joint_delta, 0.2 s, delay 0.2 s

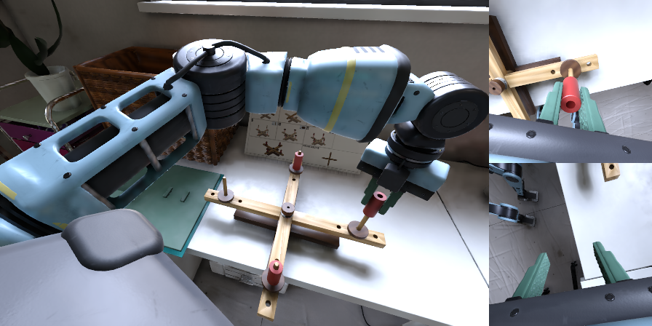R joints 112 45 -68 92 102 -96 -63, 533 -211 181, -13 33 -93, 93 37 0, 62. L joints 134 9 -99 74 104 -86 59, 567 13 177, 0 -1 -100, -8 -100 1, 23. Torso joints 335. Base. Head 39 41. Camera 202 53 508, 58 48 -66, 64 -77 0

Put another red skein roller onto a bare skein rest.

L496499498500497502500477 B500500500
